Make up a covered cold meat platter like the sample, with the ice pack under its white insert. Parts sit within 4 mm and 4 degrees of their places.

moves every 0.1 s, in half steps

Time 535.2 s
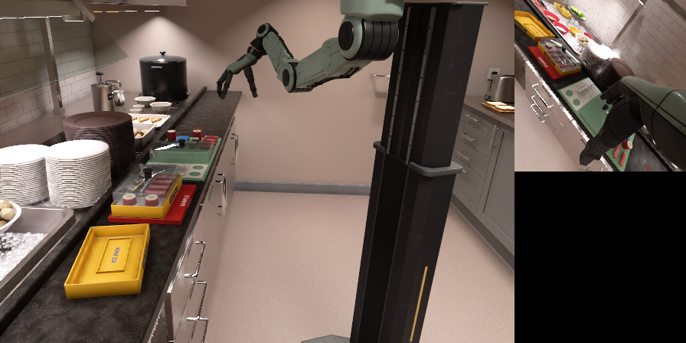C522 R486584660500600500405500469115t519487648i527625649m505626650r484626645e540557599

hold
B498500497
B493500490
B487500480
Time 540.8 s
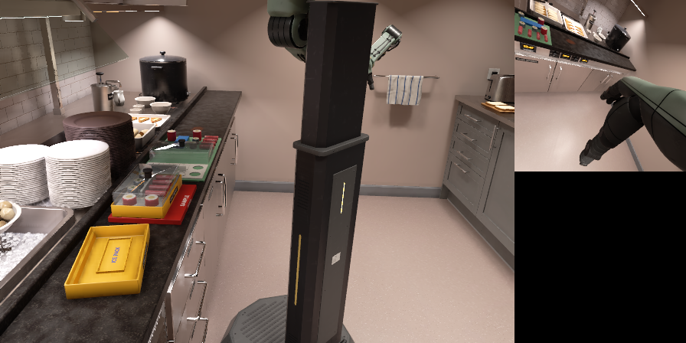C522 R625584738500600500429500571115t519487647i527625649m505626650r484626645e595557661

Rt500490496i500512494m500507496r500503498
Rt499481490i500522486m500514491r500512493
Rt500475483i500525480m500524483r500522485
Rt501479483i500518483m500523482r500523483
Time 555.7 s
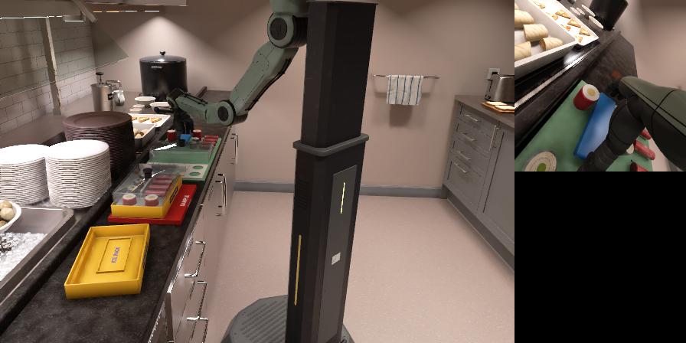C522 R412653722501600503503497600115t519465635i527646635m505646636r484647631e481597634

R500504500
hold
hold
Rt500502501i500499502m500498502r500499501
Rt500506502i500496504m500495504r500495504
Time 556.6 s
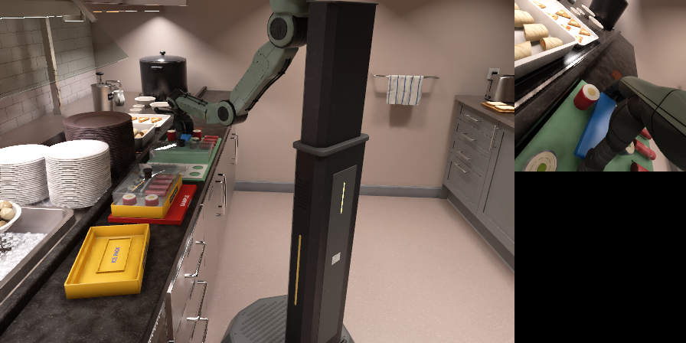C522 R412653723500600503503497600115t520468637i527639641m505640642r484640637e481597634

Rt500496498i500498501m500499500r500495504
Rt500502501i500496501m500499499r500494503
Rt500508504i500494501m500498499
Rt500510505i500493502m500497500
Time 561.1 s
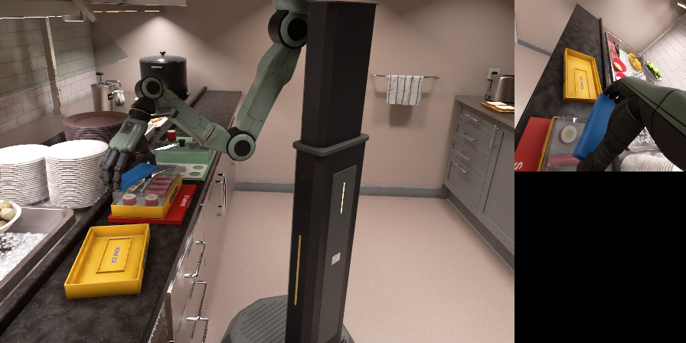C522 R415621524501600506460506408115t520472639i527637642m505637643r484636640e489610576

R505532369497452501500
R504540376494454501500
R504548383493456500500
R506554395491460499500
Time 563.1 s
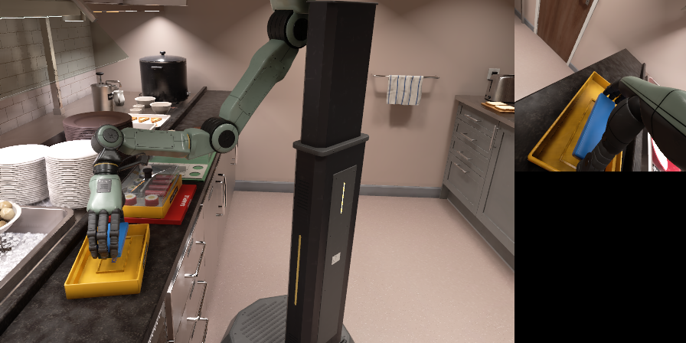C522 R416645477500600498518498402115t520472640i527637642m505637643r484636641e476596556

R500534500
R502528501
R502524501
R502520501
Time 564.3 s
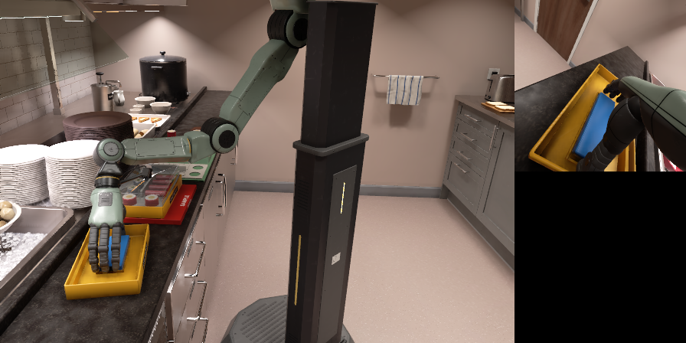C522 R415654477500600497518497402115t521473640i530643639m506645641r481643638e476597556

Ri500503498
Ri499501500r501501500
Rm500502500r501501500
Rr500501500
Rm500502500r500501500
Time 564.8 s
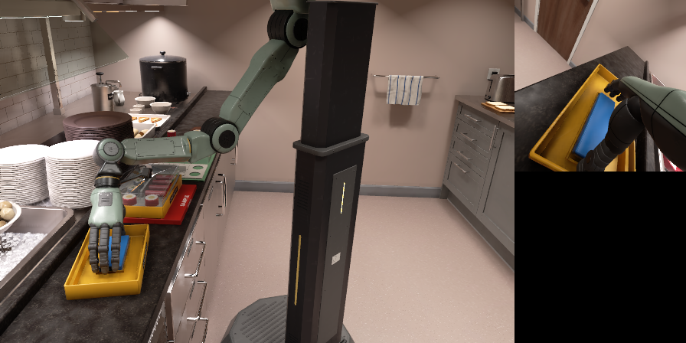C522 R416654477500600498518498402115t521473639i529647638m505649641r482646637e476597556

Ri500500499m500502500
Rm500502500
hold
R500492500i500500501e500490500
R500478500i500500501e500476500
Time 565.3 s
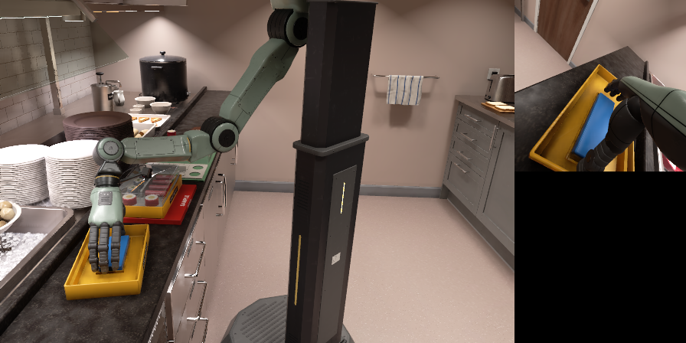C522 R415652477500600498518498402115t521473639i529647637m505651641r482646637e476596556

R500462500e500464500
R502450501i500498502m500499502e500460500
R502450501m500498502e500458500
R500456500i500498501m500498502r499500501e498458499
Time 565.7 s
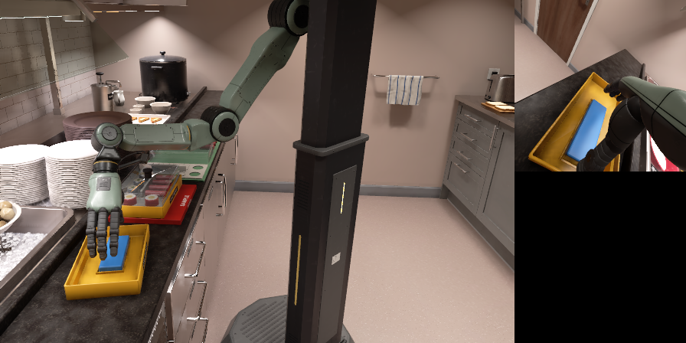C522 R416642477500600498518498402115t521473640i529645639m505650643r482646637e476587556

R500458500i500498501m500498502e498458499
R500458500i500498501m500498502e498458499
R500458500i500498501m500499501r500501500e498458499
R500462500t500499500i500498502m500501501e498458499
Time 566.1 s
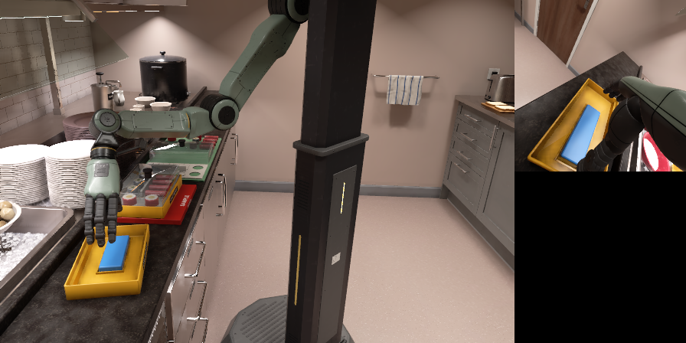C522 R416632477500600498518498402115t521474640i529643640m505648645r482647638e476578556

R500474500i500497502m500501500e500460500
R500490500i500499501m500501500
Ri501503498m500502499
Ri500503499m500502500
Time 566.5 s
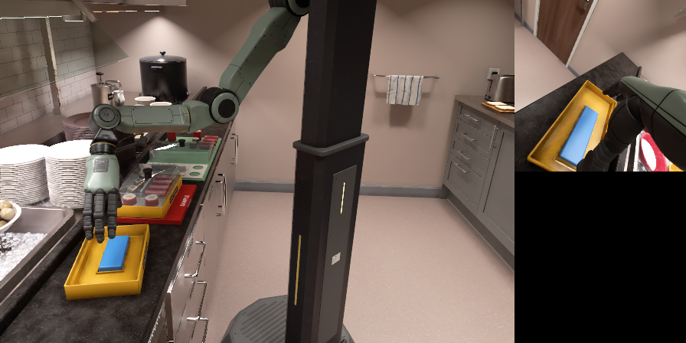C522 R415630477500600498518498402115t520473640i529641642m505650644r482647638e476573556

Ri500503499
R502498501i500503498
hold
Rt502501501i501499500m500498500r500498501
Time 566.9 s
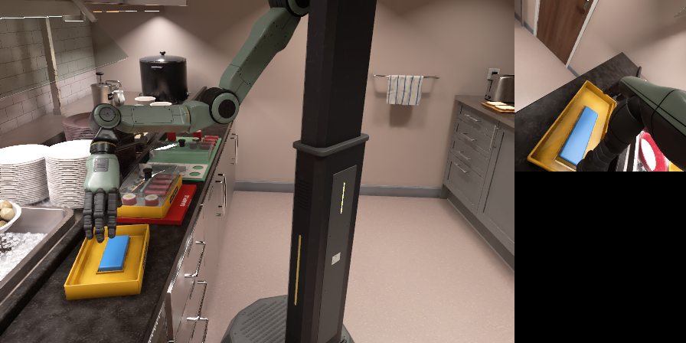C522 R416630477500600497518498402115t521472640i529642642m505651645r482647638e476573556

Rt503505503i501494503m501492502r500471508
Rt502510506i501488505m502486504r502423494
Rt500513507i501488505m502482505r505408457
Rt500510505m502484503r505438440
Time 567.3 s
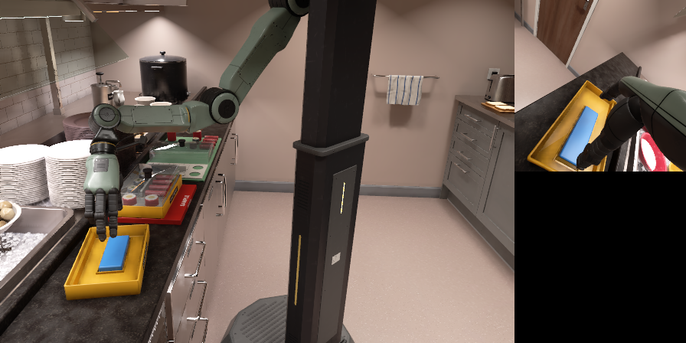C522 R416630477500600498518498402115t522483646i530624650m507634649r485557616e476573556

Rt498506502m501489501r503477454
Rt497502500
Rr500499492
Rr500500494
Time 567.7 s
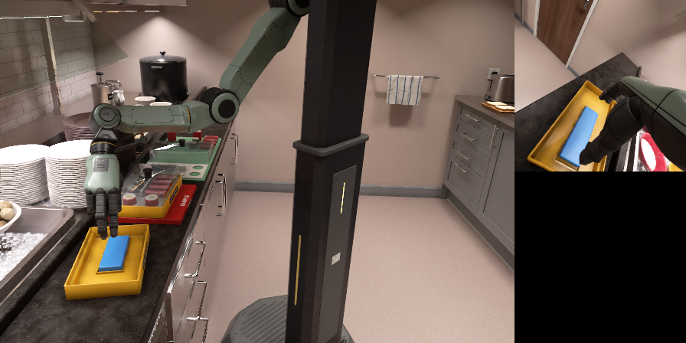C522 R416630477500600498518498402115t520487647i530622650m508626650r487548583e476573556

hold
hold
hold
R500498519t500508502i500499500m500497500
R498494541500502500500t500512502i500496500m500494500
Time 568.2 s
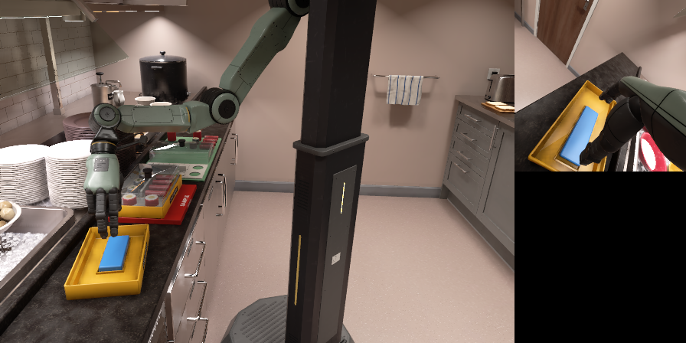C522 R416630479500600498518498402115t520488647i530621651m508626650r487548580e477574557

R497490571500504500500t500514501i500494499m500491500
R497484597501506498500t500512500i501495498m500490500
R499480612501506498500t500511500i501496498m500489500
R499478619501506498500t500510500i501495499m500489500
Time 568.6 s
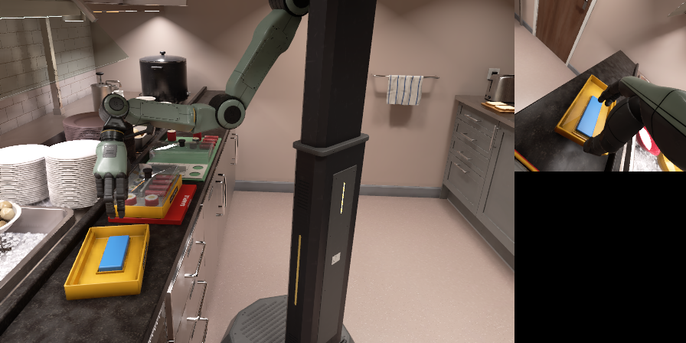C522 R415627498500600497514497401089t520505649i531612650m508614650r487548580e482581568

R498476621503508499500t500511500i500493500m500489500
R499474624503508499500t500511500i500490500m500489500
R499474624503508499500t500510500i500489500m500489500
R499476624503508499500t500509500i500489500m500489500
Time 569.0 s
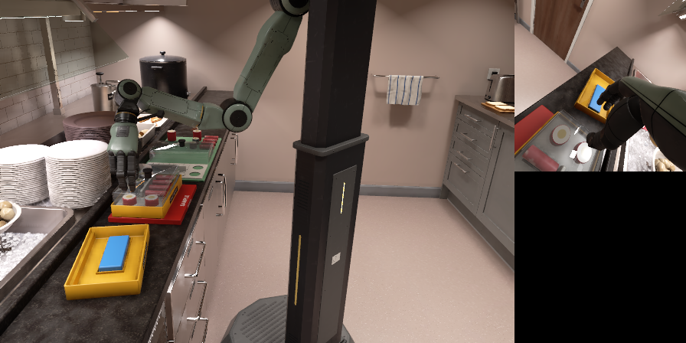C522 R415621525499600498508498400063t520518649i531601650m508599650r487548580e488586580

R499478624502508501500t500508500i500489500m500489500
R502484623503510502500t500508500i500489500m500489500
R501490625503510502500t500508500i500489500m500489500
R502496626503512502500t500509500i500489500m500489500
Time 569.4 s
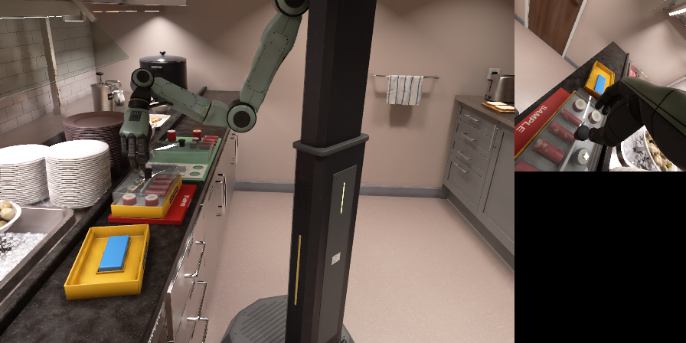C522 R415617553497600498500498400040t520528649i531587650m508585650r487548580e492589590

R502502626505512503500t500502500i500495500m500495500
R505512625505512503500t500503500i500495500m500496500
R506522624505510503500i500499500m500499500
R507532619505510503500t500506498i499496499m500497499r500501498
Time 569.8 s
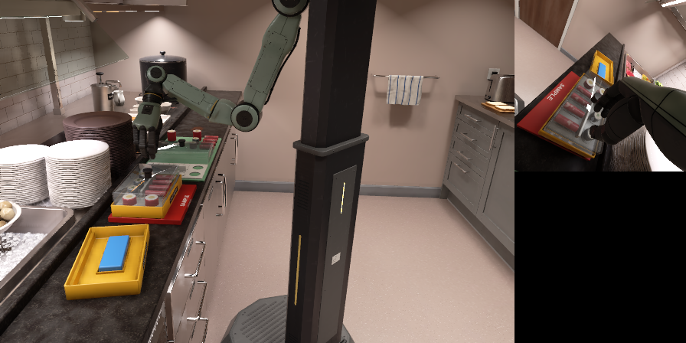C522 R416620580494600501491500400028t520532649i531580650m508579650r487548580e497591598

R508540617506508501500t500502500i500498500m500499500r500501500
R510546614508506498500t500503500i500498500m500499500
R512554611508504495500t500498501i500500501m500501501r500500501
R513558604509502494500t500499500
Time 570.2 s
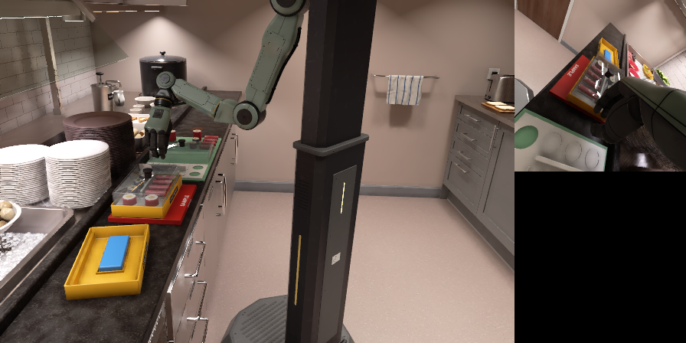C522 R418630606495600504486504401023t520535649i531578650m508578650r487549579e498590604

R513554590509500494500
R512546573507498493500
R510534553507496493500
R507524535506498494500
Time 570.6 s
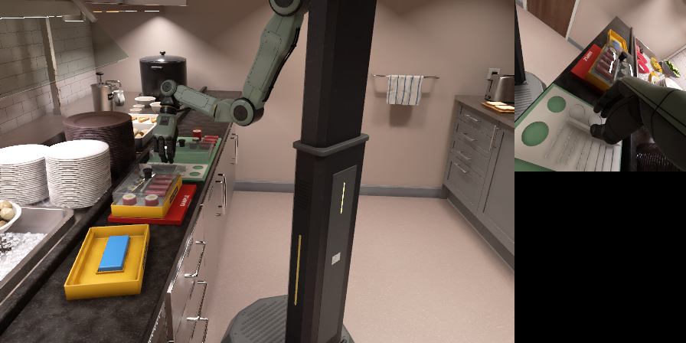C522 R421640622500600509488509401025t520534648i530578651m508578650r487549580e496589610

R503512518
hold
hold
hold
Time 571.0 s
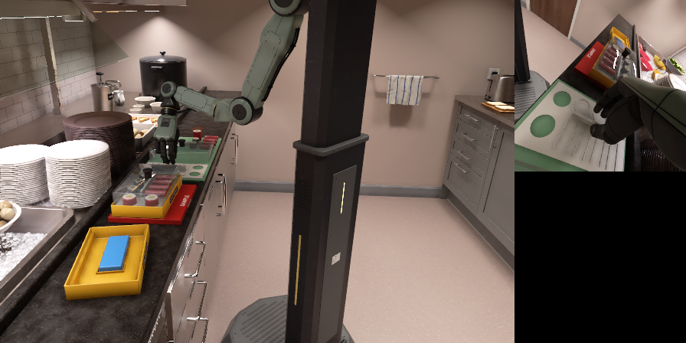C522 R422642625502599510488510401025t520534648i530578651m508578650r487549580e495588610

hold
R497504501494494501500
R496506502490490501500
R497508505488490500500
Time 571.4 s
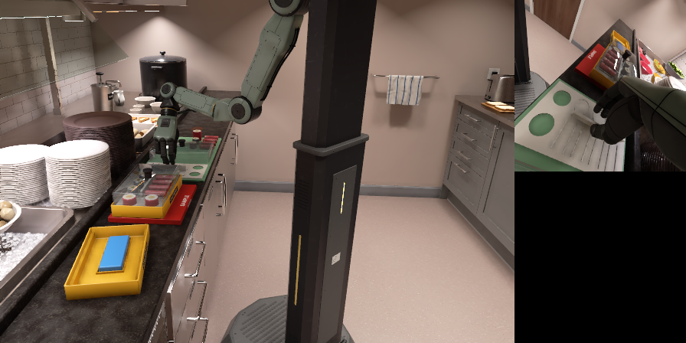C522 R421642625501600507492507401025t520534648i530578651m508578650r487549580e494588612

R497512505487490502500
R498522503492492502500
R500530500
R500528500
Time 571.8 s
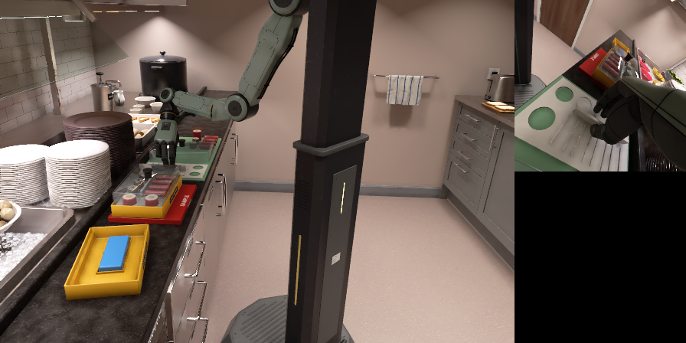C522 R421647625500600500497500400025t520534648i530578651m508578650r487549580e491586614

R500522500500500500500
R500512500
R500504500
hold
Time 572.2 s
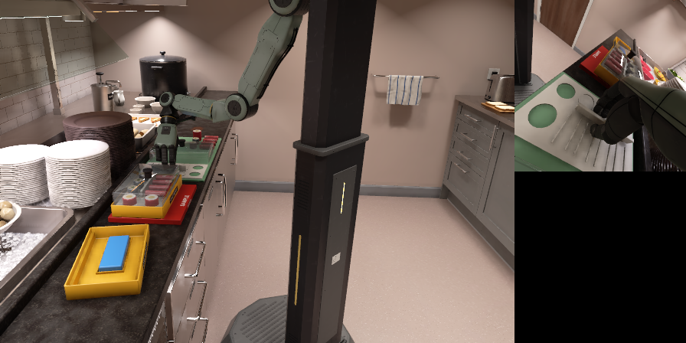C522 R421650625500600500497500400025t520534648i530578651m508578650r487549580e491586614

hold
Rt500501500i500496499m500498499
Rt500504500i500493499m500494499
Rm500495500
Rt500504500i500496500m500496500
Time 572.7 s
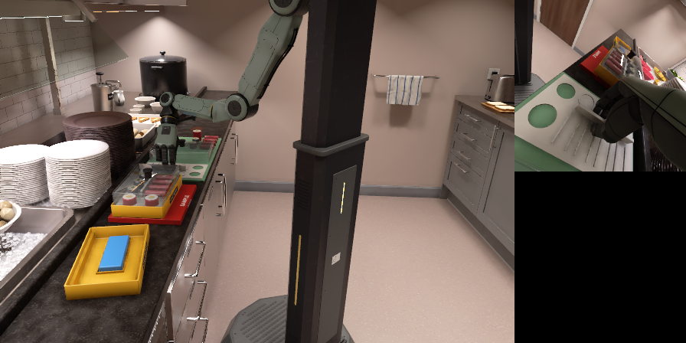C522 R421650625500600500497500400017t520537648i530573650m508574649r487549580e491586614

Rt500504500i500496500m500496500
Ri500496500m500495500
Rt500504500i500496500
Rt500504500i500501500m500496500
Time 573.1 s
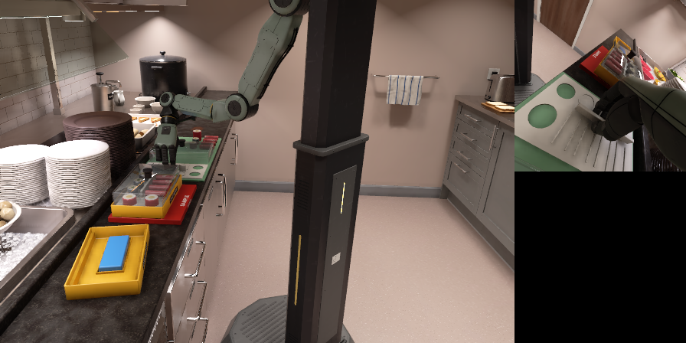C522 R421650625500600500497500400009t520541648i531569650m508569650r487549580e491586614

Rt500504500i500501500m501500500
Rt499504500m500501500
Rt499500500i500499500m500499500
Rt500505498i500497499m499495498r500500499
Rt501510496i499494498m499492497r500500496
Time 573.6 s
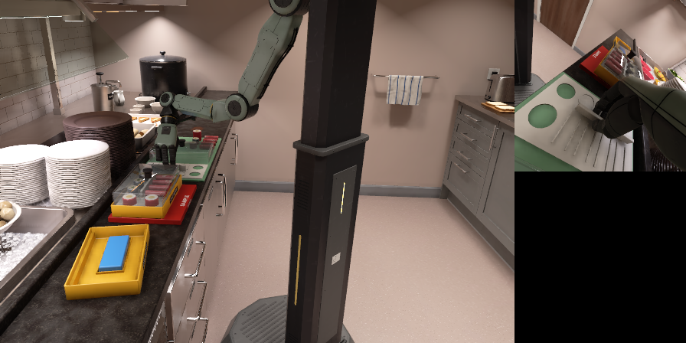C522 R421650625500600500497500400005t520545648i531569650m508568650r487549579e491586614

Rt502514495i499493497m499491496
Ri499494498r500500496
Rr500500497
Rr500500497
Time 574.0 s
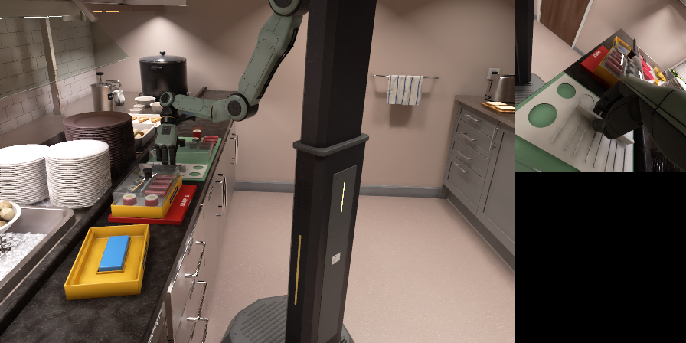C522 R421650625500600500497500400003t520545648i531568649m508567650r487549574e491586614

Rr500501497
Rr500501497
R500496500
R498480499r500501497
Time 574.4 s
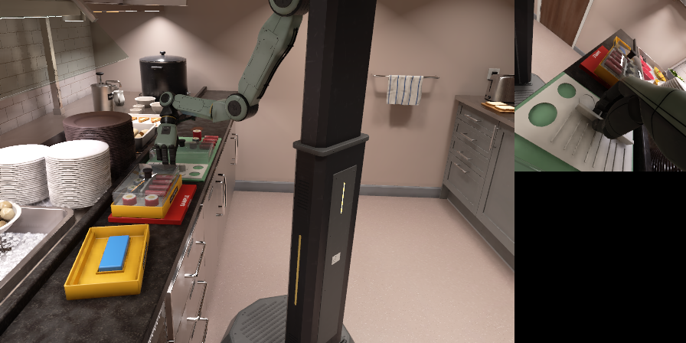C522 R421650625500600500497500400003t520545648i531568649m508567650r487550571e491586614

R499460494499504502500
R498436485498516503500
R496418472497526505500m500493497r500501498
R494414461498532508500
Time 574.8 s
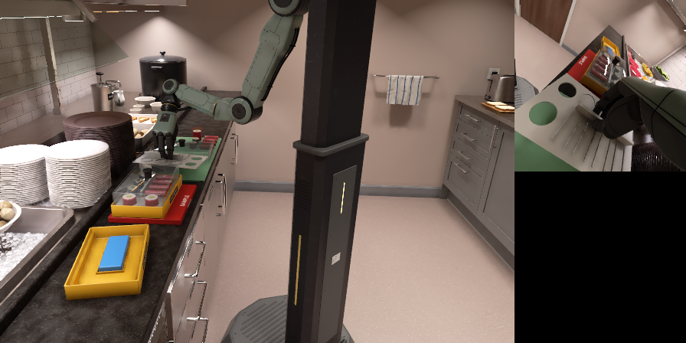C522 R420635621497600499483499401003t520545648i531568649m508567650r487551568e495588612

R493420451498536508500
R494428438497536505500
R495432424496534502500
R498444412495526497500
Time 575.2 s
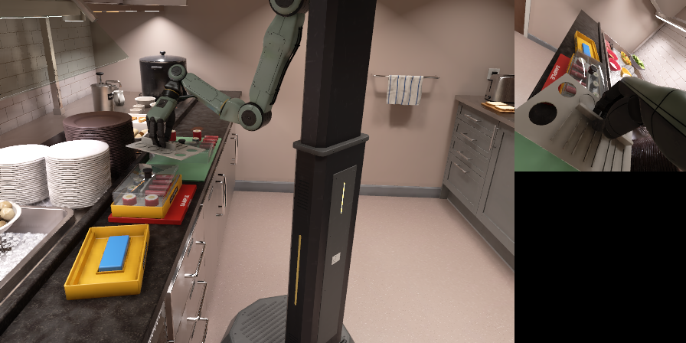C522 R418619605493600499458496409003t520545648i531568649m508567650r487552567e503592605

R501458402495516492500
R503472396497510489500
R501482395498508487500
R499490394497508489500
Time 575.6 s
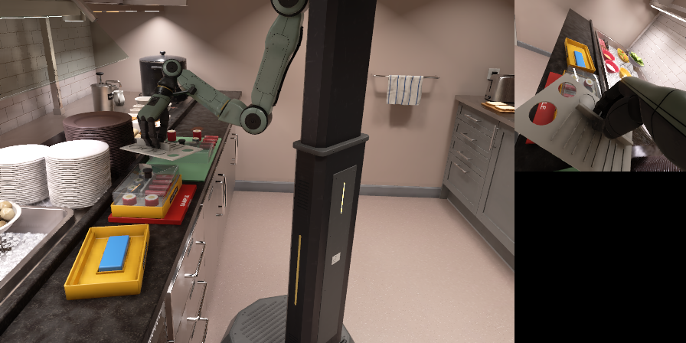C522 R419613582502600498450499413003t520545648i531568649m508567650r487552567e505593598

R499496391500510493500
R497500390502516497500
R493502390504520500500
R491502392506524501500
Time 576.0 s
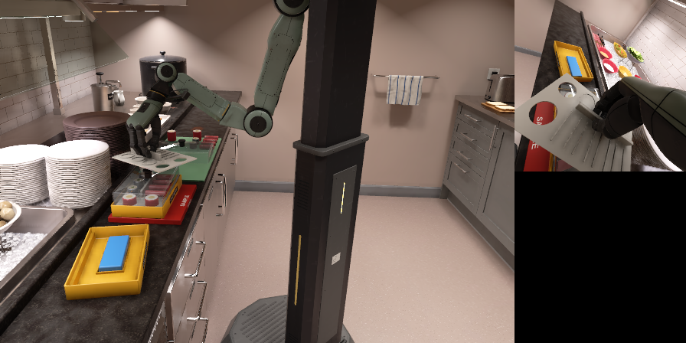C522 R418614558505600501439504421003t520545648i531568649m508567650r487552567e506593591

R490504390506526501500
R490504390503524502500
R491504392503524502500
R493506393502524501500
